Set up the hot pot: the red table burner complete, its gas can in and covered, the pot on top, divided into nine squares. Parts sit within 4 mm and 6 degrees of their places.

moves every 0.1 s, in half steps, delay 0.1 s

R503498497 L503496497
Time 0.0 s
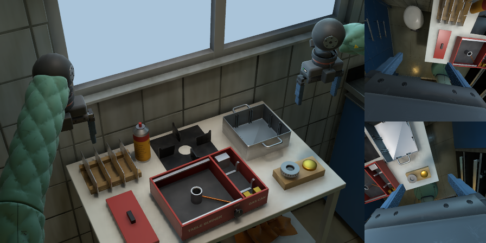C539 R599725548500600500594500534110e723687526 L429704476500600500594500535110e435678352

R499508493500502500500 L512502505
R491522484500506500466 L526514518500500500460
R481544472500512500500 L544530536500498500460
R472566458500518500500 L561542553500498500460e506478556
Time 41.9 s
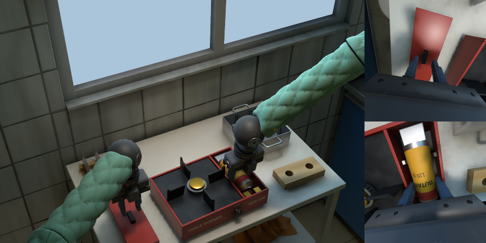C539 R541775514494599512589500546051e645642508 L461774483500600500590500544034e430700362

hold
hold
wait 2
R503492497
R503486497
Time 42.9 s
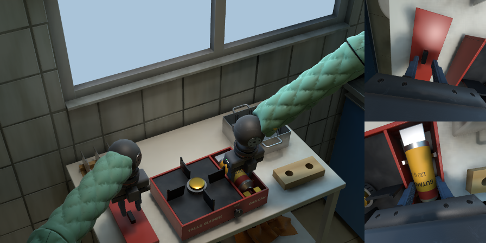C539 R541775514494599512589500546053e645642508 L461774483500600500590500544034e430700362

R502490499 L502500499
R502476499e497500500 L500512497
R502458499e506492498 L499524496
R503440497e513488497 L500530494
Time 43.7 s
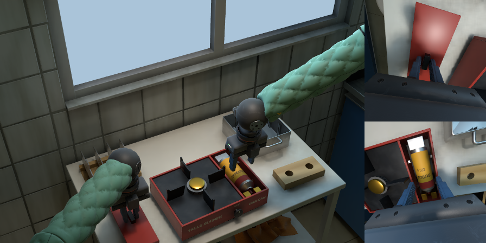C539 R543759515494599512589500546054e652635506 L461781483500600500590500544014e429701362

R572434538495500497500e578502514
R583440542492500497500e584506515
R583442542492500497500e581508512
R583444542493500495500e577510510
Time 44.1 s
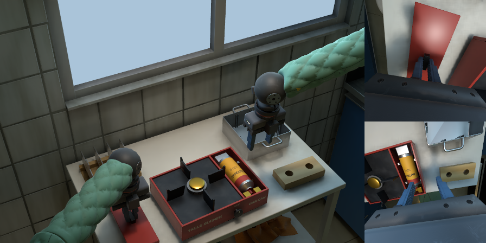C539 R557745523496600507589500546054e671633506 L461781483500600500590500544014e429701363

R582442543493500495500e575512507
R583442545493500495500e572512504
R579446540493500495500e571526512
R563458530495500497500e558542524
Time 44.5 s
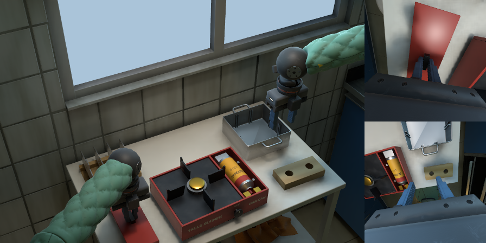C539 R574734532499600503588500547054e690633506 L461781483500600500590500544014e429701362

R544470520496500498500e537536521
R522484510
hold
hold
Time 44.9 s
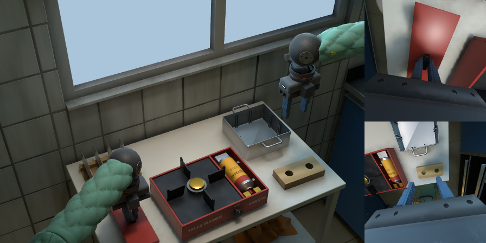C539 R582729537500600500588500547054e701638508 L461781483500600500590500544014e429701362

hold
R504498499
hold
R506498500 L504494499
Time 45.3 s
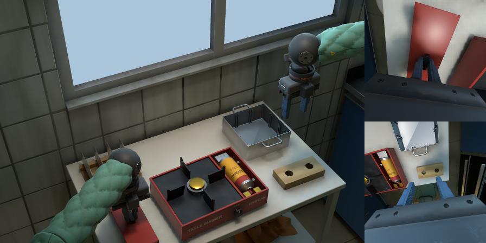C539 R581729536500600500588500547054e701638508 L461781483500600500590500544014e429701362

L504494499
R504498499
hold
hold
L503474500
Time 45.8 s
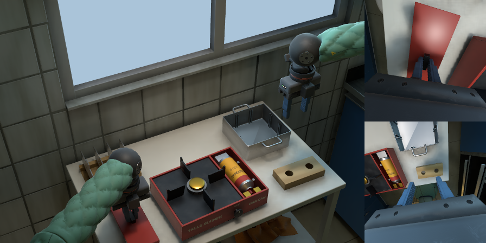C539 R582729537500600500588500547054e701638508 L461781483500600500590500544014e429701362

L503448500
L503416500
L506396498e505470506
L515384503e507460515
